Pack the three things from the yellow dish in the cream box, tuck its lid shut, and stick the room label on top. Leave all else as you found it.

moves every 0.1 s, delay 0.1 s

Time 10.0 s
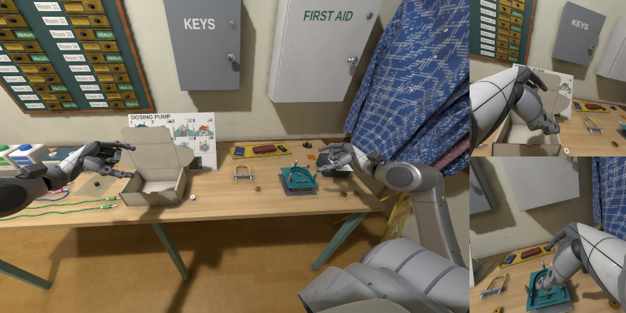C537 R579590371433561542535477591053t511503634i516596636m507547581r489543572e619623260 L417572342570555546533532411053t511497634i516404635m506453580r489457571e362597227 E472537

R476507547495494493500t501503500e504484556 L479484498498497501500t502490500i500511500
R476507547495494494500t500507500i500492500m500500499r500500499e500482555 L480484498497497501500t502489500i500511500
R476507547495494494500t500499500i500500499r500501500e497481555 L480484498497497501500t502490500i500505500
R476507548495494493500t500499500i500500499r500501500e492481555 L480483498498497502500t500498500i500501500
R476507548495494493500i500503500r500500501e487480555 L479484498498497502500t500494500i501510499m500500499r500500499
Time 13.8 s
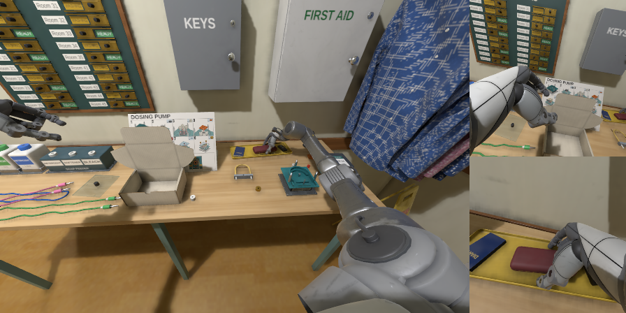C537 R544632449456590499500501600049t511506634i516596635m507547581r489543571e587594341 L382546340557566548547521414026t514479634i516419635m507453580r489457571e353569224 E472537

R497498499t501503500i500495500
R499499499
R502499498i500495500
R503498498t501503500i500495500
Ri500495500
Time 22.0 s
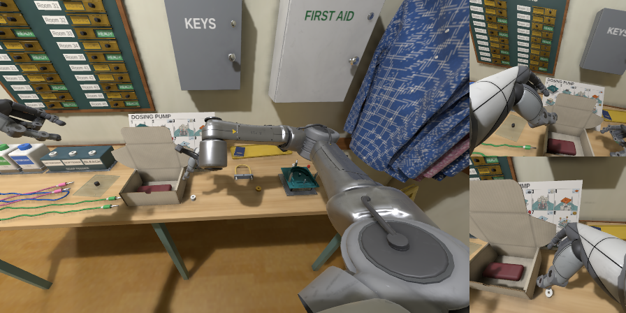C537 R455601365440580504506499600047t512507634i516594636m507547580r489544571e569565356 L382546340557567548547522414026t514479634i516419635m507453580r489457571e353569224 E472537

R541499517500507504500
R533500519500512503500
R527501521501516501500
R522502523501518500500
R520503526500518500500
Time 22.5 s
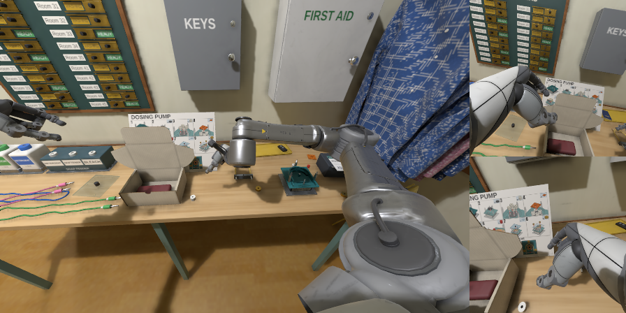C537 R475601375436576515522499598047t512507634i516594636m507547580r489544571e588562350 L382546340557567548547522414026t514479634i516419635m507453580r489457571e353569224 E472537

R518503529501519501500
R517504531501519501500
R516504532501518500500
R515504533501518500500
R514503533501518500500
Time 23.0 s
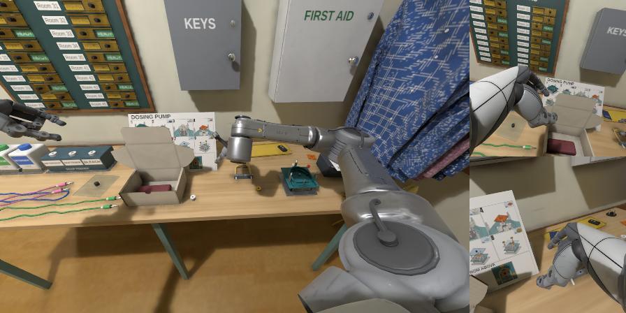C537 R485603393444575536553499585047t512508634i516594636m507547580r489544571e586565351 L382546340557567548547522414026t514479634i516419635m507453580r489457571e353569224 E472537

R515503533501518500500
R515504532501519501500
R515504532502519501500
R514504532501518500500e479496508
R515503533501518500500e479487509
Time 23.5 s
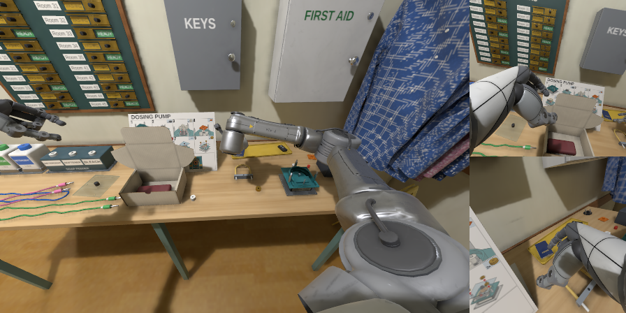C537 R494606412459573554579500562047t512508634i516594636m507547580r489544571e579568353 L382546340557567548547522414026t514479634i516419635m507453580r489457571e353569224 E472537

R515503533501518501500e477485509
R515504533501518501500e473485509
R514506532501518500500e468486509
R513511531500517500500e469490507
R513520530498512501500e472499505
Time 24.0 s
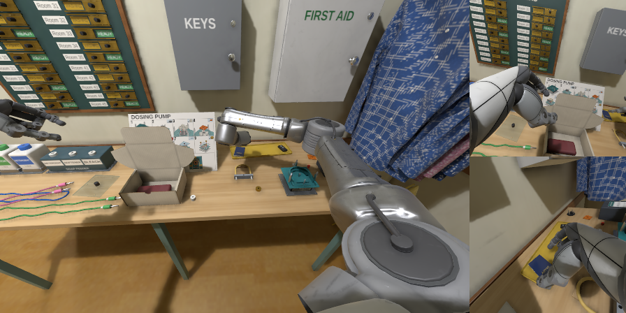C537 R502609431478573565595500532047t512508634i516594636m507547580r489544571e567560357 L382546340557567548547522414026t514479634i516419635m507453580r489457571e353569224 E472537

R513525528496506502500
R510519517496502501500
R505508506
hold
hold
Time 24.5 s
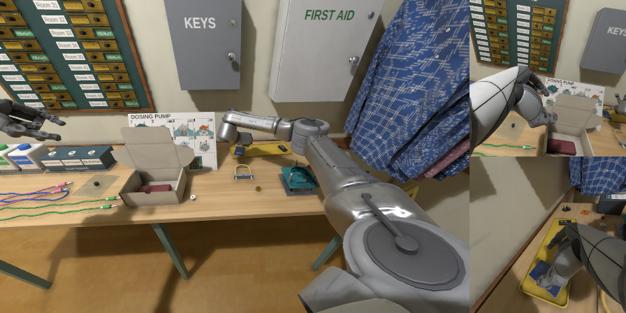C537 R508619443485576564598502520047t512508634i516594636m507547580r489544571e559561358 L382546340557567548547522414026t514479634i516419635m507453580r489457571e353569223 E472537

hold
hold
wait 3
R501500499
hold
hold
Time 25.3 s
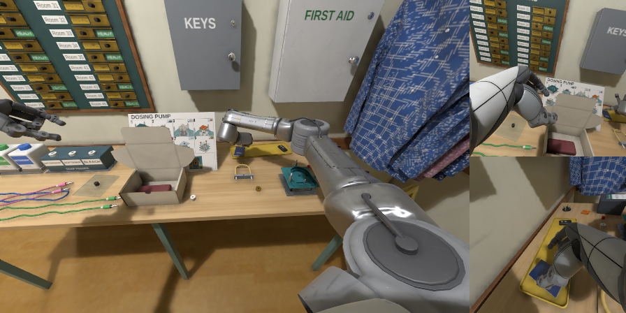C537 R508619443485576564598502520047t512508634i516594636m507547580r489544571e559561358 L382546340557567548547522414026t514479634i516419635m507453580r489457571e353569224 E472537

hold
R498517504t500497500i500503500
R497535509
R497537508
R499528504i500501500
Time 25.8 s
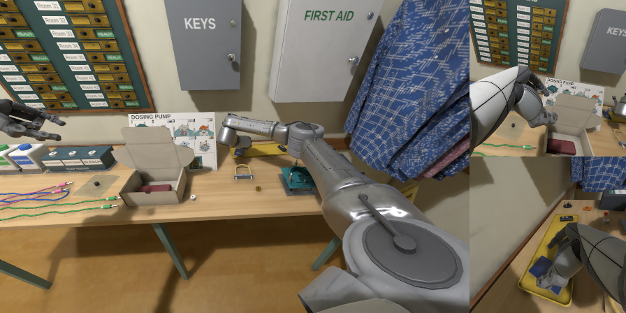C537 R507626446485576564598503520050t511506634i516596636m507547580r489544571e555565358 L382546340557567548547522414026t514479634i516419635m507453580r489457571e353569224 E472537

R501514500
hold
R501503499
hold
Rt500501500i500499500
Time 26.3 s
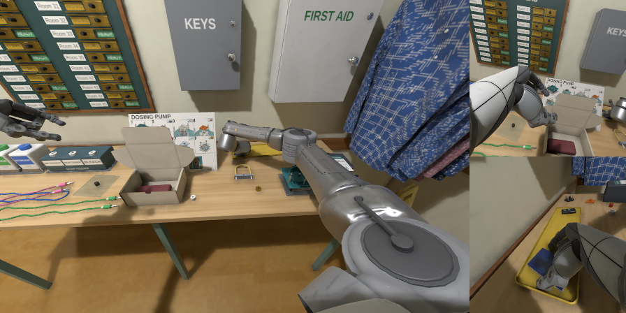C537 R506633447484575564598503520051t511505634i516597636m507547580r489544571e552569358 L382546340557567548547522414026t514479634i516419635m507453580r489457571e353569224 E472537

R501502501t501504500i500496500
R501500502e491498501
R501500500t501505500i500496500e492497501
R502500498t501505500i500496500e494496501
Rt501505500i500496500
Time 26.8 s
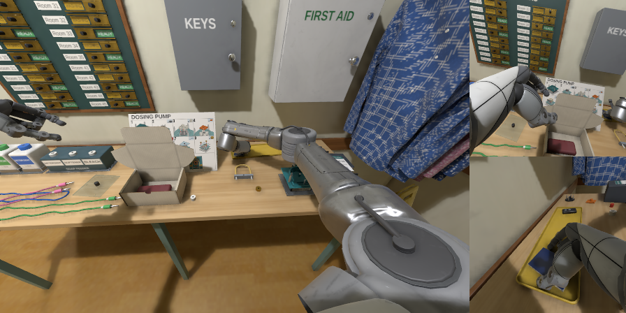C537 R506634447484575564598503520046t512507634i516592636m507547580r489544571e552568358 L382546340557567548547522414026t514479634i516419635m507453580r489457571e353569224 E472537

Rt501505500i500495500
Rt501505500i500495500
R501500499i500495500
hold
Rt501512500i501489499m500500498r500500498
